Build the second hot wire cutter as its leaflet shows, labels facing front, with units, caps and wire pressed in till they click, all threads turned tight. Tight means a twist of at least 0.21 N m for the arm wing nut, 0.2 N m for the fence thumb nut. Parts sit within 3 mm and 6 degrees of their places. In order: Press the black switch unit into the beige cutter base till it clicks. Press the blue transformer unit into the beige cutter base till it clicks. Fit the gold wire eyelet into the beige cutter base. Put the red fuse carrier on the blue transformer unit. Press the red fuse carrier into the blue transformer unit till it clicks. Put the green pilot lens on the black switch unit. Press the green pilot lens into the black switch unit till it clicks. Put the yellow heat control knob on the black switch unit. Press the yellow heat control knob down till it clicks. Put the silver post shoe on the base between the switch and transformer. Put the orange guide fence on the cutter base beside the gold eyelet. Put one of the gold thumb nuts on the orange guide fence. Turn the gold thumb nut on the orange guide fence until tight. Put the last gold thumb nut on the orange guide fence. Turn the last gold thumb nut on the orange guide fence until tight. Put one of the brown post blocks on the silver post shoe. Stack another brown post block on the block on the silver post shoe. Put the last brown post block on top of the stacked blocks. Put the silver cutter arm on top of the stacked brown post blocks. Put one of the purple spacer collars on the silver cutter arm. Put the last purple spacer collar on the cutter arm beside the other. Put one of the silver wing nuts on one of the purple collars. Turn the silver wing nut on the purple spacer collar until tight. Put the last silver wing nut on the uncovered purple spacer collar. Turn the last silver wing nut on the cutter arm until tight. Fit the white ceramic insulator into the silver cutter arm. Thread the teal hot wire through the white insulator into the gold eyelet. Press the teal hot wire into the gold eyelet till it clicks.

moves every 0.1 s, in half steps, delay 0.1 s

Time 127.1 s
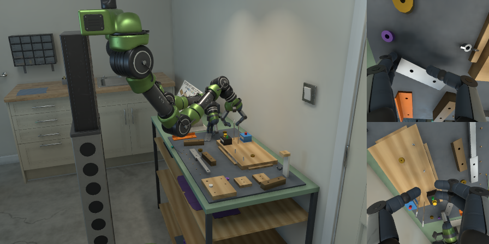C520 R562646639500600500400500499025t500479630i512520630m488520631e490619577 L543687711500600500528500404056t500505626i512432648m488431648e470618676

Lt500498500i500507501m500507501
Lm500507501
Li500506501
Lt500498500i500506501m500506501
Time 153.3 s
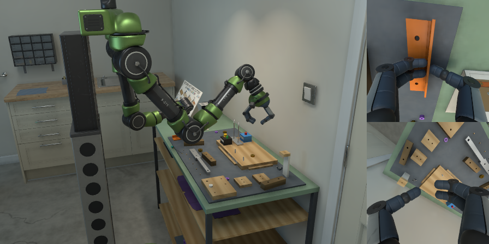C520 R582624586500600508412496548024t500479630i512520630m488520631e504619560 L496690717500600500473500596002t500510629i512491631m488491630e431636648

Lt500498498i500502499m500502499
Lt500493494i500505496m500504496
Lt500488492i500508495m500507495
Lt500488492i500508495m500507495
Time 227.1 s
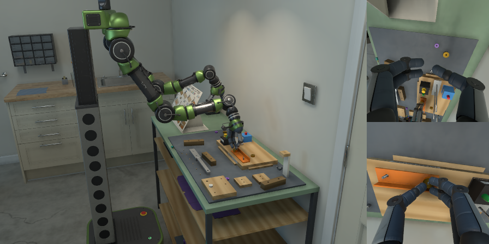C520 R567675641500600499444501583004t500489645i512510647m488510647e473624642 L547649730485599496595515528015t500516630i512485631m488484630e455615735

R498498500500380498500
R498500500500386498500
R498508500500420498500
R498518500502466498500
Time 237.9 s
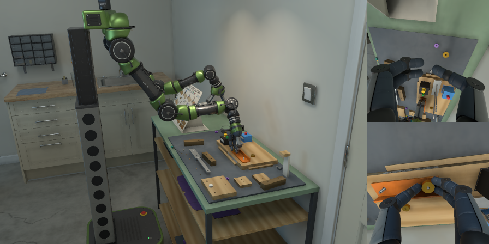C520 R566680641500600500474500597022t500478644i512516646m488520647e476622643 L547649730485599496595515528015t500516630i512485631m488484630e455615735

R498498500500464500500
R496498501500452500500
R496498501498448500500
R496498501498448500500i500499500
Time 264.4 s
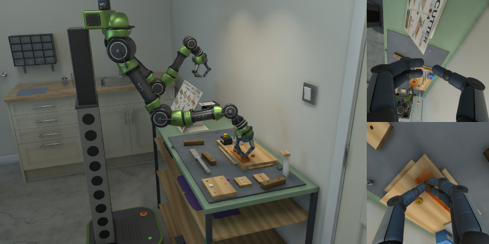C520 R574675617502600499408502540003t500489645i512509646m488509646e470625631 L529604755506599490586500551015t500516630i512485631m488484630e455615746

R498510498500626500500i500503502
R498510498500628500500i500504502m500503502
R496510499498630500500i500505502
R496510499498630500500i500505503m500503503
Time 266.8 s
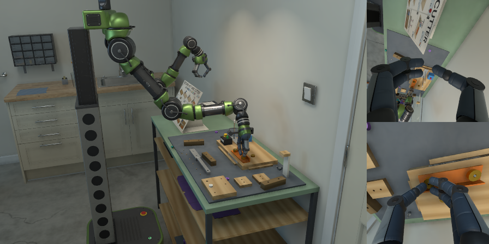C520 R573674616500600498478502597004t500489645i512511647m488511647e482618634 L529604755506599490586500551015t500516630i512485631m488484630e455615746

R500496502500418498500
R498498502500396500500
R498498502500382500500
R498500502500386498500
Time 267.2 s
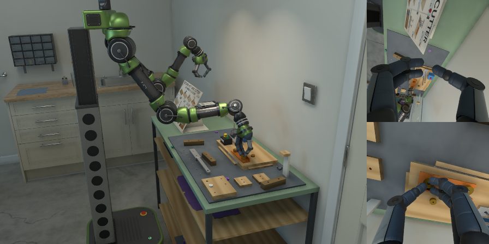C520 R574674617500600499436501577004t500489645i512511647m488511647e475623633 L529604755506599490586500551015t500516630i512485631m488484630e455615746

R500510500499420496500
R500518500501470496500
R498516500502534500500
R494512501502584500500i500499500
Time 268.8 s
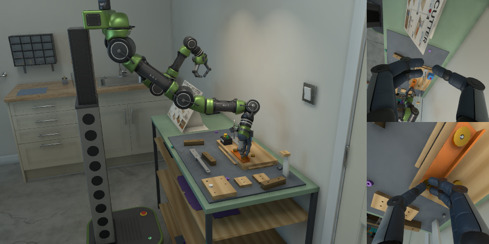C520 R573675617500600499561501579004t500489645i512510647m488510647e499603633 L529604755506599490586500551015t500516630i512485631m488484630e455615747

Rt500500501i500499500m500500499
Ri500497499m500499499
R496496501t500499500
hold
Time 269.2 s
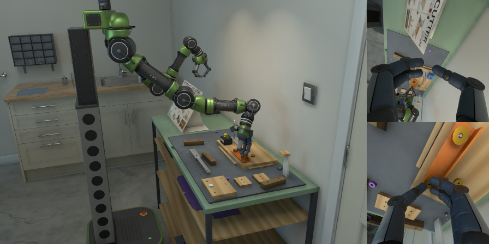C520 R573674616499600499563501578005t500489646i512512648m488511647e499603633 L529604755506599490586500551015t500516630i512485631m488484630e455615746

hold
R498498500500474500500
R498496500500432500500
R496498501500396500500
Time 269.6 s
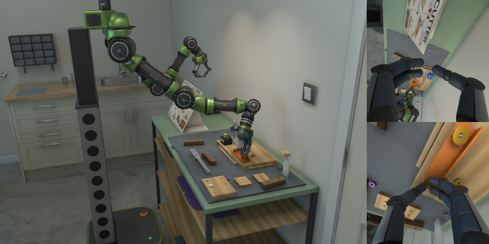C520 R573674616499600499560501580005t500489645i512510647m488510647e498603633 L529604755506599490586500551015t500516630i512485631m488484630e455615746

R496498501498380500500
R498498500498376498500
R498498500498374498500
R498498500498374498500
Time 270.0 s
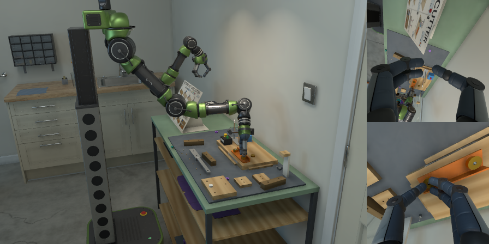C520 R573674617500600499498501600005t500489645i512510647m488510647e486615634 L529604755506599490586500551015t500516630i512485631m488484630e455615746

R498498500500374498500
R500498502500374498500
R500498502500374498500
R500504500500400498500
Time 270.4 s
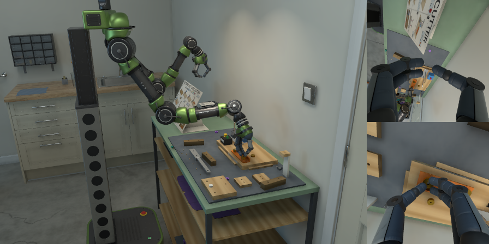C520 R574674617500600499430501571005t500489645i512510647m488510647e474623633 L529604755506599490586500551015t500516630i512485631m488484630e455615746

R498514500500442498500
R498518500502504498500
R496514501502562500500
R496512501502602500500
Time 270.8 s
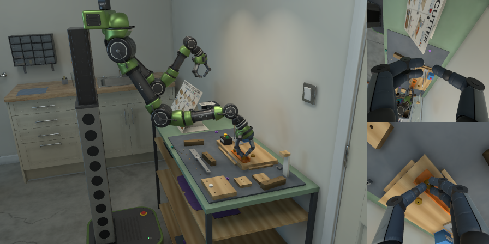C520 R574675617502600499407502537005t500489645i512510647m488510646e470625631 L529604755506599490586500551015t500516630i512485631m488484630e455615746

R498510500500622500500
R498510498498628500500t500501500i500502501
R498510498498630500500
R496510499498630500500i500503502
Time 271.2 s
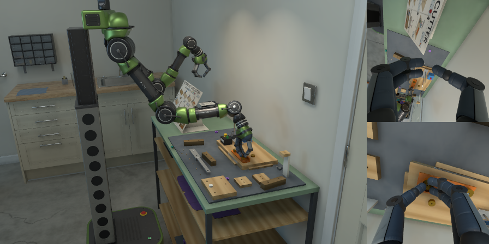C520 R573676617501600499448501585004t500488645i512508646m488509646e477621633 L528604756506599490586500551015t500516630i512485631m488484630e455615746

R496510499498630500500m500501502
R495508497498628500500t500502500i500504502
R495508497498628502500m500502502
R493502497498602502500
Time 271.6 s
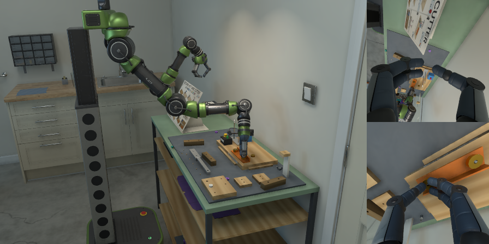C520 R573676617501600499521501598003t500488646i512508645m488509646e491611634 L528604756506599490586500551015t500516630i512485631m488484630e455615746

R493490497498562502500i500505503
R493486497498500502500i500505502m500503502
R495488497500442502500i500505502
R496492499500400500500i500501500m500501500
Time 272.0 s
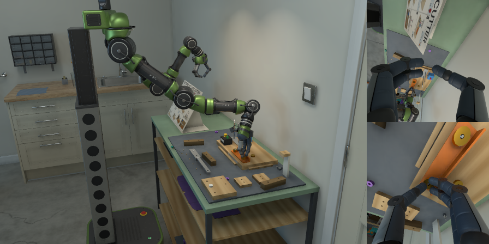C520 R573675617499600499559501581004t500489646i512511648m488511647e498604633 L529604755506599490586500551015t500516630i512485631m488484630e455615746

R496494501498382500500t500499500i500498499m500499499
R496494501498376498500
R498496500498374498500
R500498500498374498500
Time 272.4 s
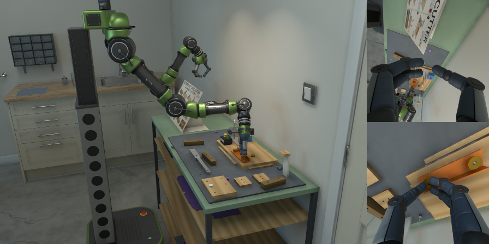C520 R573674617500600499498501600005t500489646i512512647m488511647e486615634 L529604755506599490586500551015t500516630i512485631m488484630e455615746

R500500500498374498500
R500498502500374498500
R498498502500374498500
R498504500500400498500
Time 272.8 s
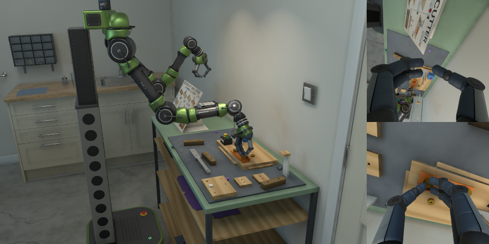C520 R574674617500600499430501571005t500489646i512511647m488510647e474623633 L529604755506599490586500551015t500516630i512485631m488484630e455615746

R498516500500442498500i500499500
R498518500502504498500
R496514501502562500500
R496512501502602500500
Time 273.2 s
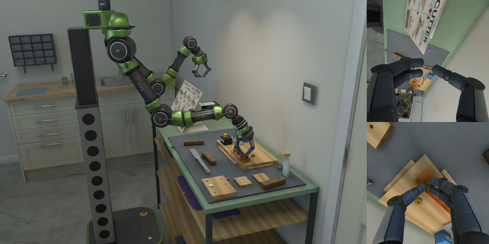C520 R574675617502600499407502537005t500489646i512510647m488511647e470625631 L529604755506599490586500551015t500516630i512485631m488484630e455615746

R498510500500622500500
R498510498498628500500
R498510498498630500500i500503501
R498508498498630500500
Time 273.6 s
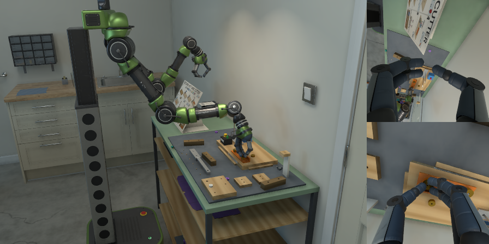C520 R573676617501600499448501585003t500488646i512508646m488509646e477621633 L528604756506599490586500551015t500516630i512485631m488484630e455615746

R495508497498630500500i500504502m500501502
R495508497498630500500t500501500
R495508497498628502500i500505502
R493502497498602502500t500502499i500505502m500502502
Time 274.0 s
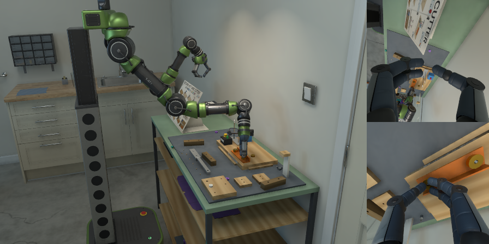C520 R573676617501600499521501598003t500488646i512508646m488509646e491611634 L529604756506599490586500551015t500516630i512485631m488484630e455615746

R493490497498562502500
R493486497498500502500i500505502
R495488497500442502500i500504502
R496490499500400500500t500499500i500499500
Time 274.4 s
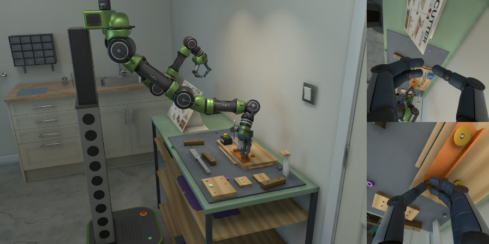C520 R573675617499600499559501581005t500490645i512512647m488510647e498603633 L529604755506599490586500551015t500516630i512485631m488484630e455615746

R496494501498380500500m500499499
R496494501498376498500i500497499
R498498500498374498500i500498499
R498498500498374498500
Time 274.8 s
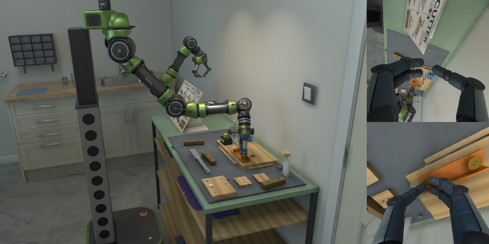C520 R573674617500600499498501600005t500489645i512511647m488510647e486615634 L529604755506599490586500551015t500516630i512485631m488484630e455615746

R500500500498374498500
R500498502500374498500
R498498502500376498500
R498504500500402498500
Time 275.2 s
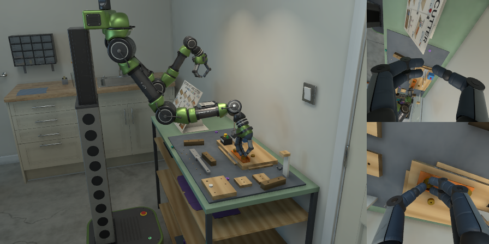C520 R574674617501600499430501571004t500489645i512510647m488510647e474623633 L529604755506599490586500551015t500516630i512485631m488484630e455615746

R498516500500442498500
R498518500500502498500
R496514501502560500500
R496510501502602500500
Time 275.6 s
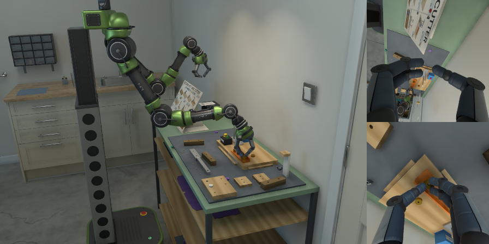C520 R574676617502600499407502537004t500489645i512510646m488510646e470625631 L529604755506599490586500551015t500516630i512485631m488484630e455615746

R498510498500622500500m500501501
R498508498500628500500
R498508498498630500500i500503502m500502502
R497508496498630500500
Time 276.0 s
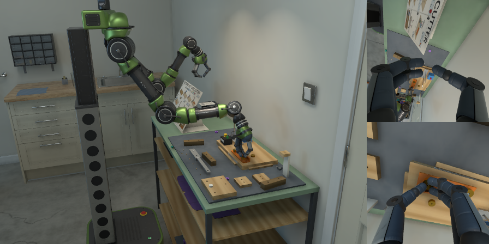C520 R573676617501600499448501585003t500489645i512508645m488509646e477621633 L528604756506599490586500551015t500516630i512485631m488484630e455615746

R495508497498630502500i500504502m500503502
R495508497498630502500
R493508497498628502500m500504502
R493500497498602502500i500505502
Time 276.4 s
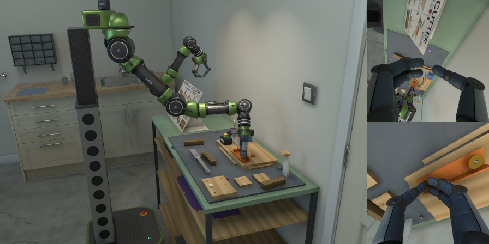C520 R573676617500600500521500598003t500488645i512508645m488508646e491611634 L528604756506599490586500551015t500516630i512485631m488484630e455615746

R493490497498562502500i500506503m500505503
R493486497
hold
Ri500501500
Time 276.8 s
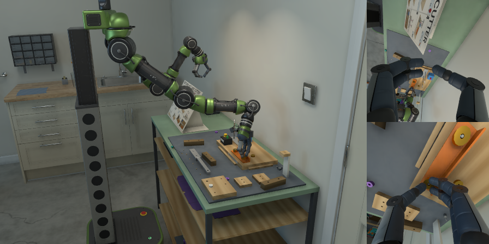C520 R573675617499600499561501579006t500488645i512512648m488511648e499603633 L529604755506599490586500551015t500516630i512485631m488484630e455615746

R494492501i500498499m500498499
Ri500497498
hold
Rm500499499
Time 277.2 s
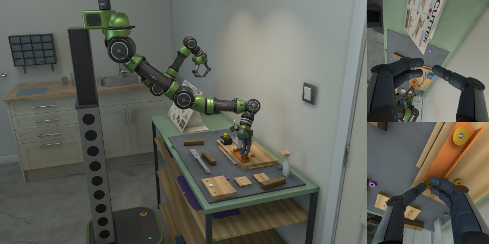C520 R573674616499600499562501578006t500488645i512512647m488511648e499603633 L529604755506599490586500551015t500516630i512485631m488484630e455615746

R498498500500474500500i500499500m500499499
R500498500500434500500
R498500500498398500500
R498498500498380498500
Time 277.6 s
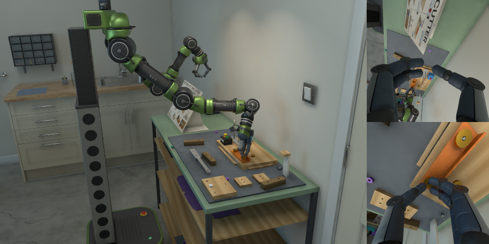C520 R573674616499600499550501586005t500488645i512510646m488510647e496605633 L529604755506599490586500551015t500516630i512485631m488484630e455615746

R496498501498374498500
R498498500498374498500
R498498500498374500500
R500498500500374500500
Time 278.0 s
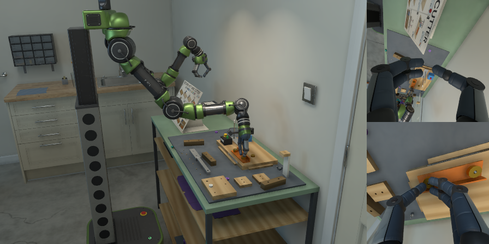C520 R573674617500600499479501598004t500488645i512510647m488510646e483618634 L529604755506599490586500551015t500516630i512485631m488484630e455615746

R500498500500374498500
R498498502500376498500
R498504500499402496500
R498514500500442498500
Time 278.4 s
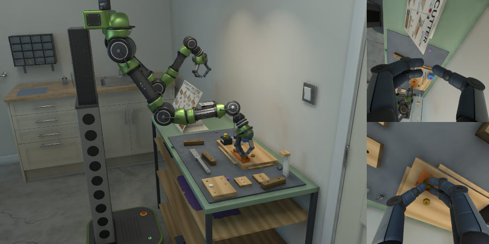C520 R574674617500600499418501557004t500488645i512510647m488510646e472624632 L529604755506599490586500551015t500516630i512485631m488484630e455615746

R498518500502502498500
R498514500502560500500
R496510501502602500500
R498510500500622500500
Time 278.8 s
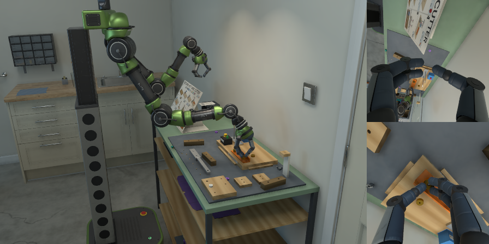C520 R574676617501600499411502546004t500488645i512509646m488509646e471625631 L528604755506599490586500551015t500516630i512485631m488484630e455615746

R498510498498628500500i500503501
R498508498498630500500i500503502m500502502
R498508498498630500500i500504502
R496508499498630500500
